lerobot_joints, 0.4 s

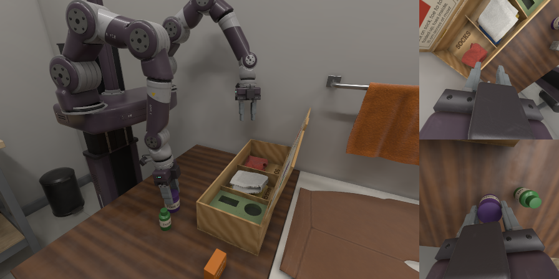R joints -17 36 57 96 1 -18 -1, 322 -109 61, 14 4 -99, 30 -95 0, 51. L joints 13 29 12 107 24 29 -89, 460 239 274, 13 -17 -98, -82 -57 -1, 37. Torso joints 848. Base. Camera 723 -531 532, -46 79 -41, 87 50 -1
{"right_j1.pos": -17.1, "right_j2.pos": 36.0, "right_j3.pos": 57.4, "right_j4.pos": 95.9, "right_j5.pos": 0.7, "right_j6.pos": -17.7, "right_j7.pos": -0.9, "right_grip.pos": 55, "left_j1.pos": 13.2, "left_j2.pos": 29.3, "left_j3.pos": 12.1, "left_j4.pos": 107.0, "left_j5.pos": 23.8, "left_j6.pos": 28.7, "left_j7.pos": -89.1, "left_grip.pos": 39, "t1.pos": 847.9, "forward.pos": 0.0, "left.pos": 0.0, "turn_left.pos": 0.0}

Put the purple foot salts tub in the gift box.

{"right_j1.pos": -16.6, "right_j2.pos": 28.7, "right_j3.pos": 56.0, "right_j4.pos": 102.0, "right_j5.pos": -1.4, "right_j6.pos": -15.1, "right_j7.pos": 0.6, "right_grip.pos": 49, "left_j1.pos": 13.2, "left_j2.pos": 29.3, "left_j3.pos": 12.1, "left_j4.pos": 107.0, "left_j5.pos": 23.9, "left_j6.pos": 28.7, "left_j7.pos": -89.1, "left_grip.pos": 39, "t1.pos": 848.0, "forward.pos": 0.0, "left.pos": 0.0, "turn_left.pos": 0.0}
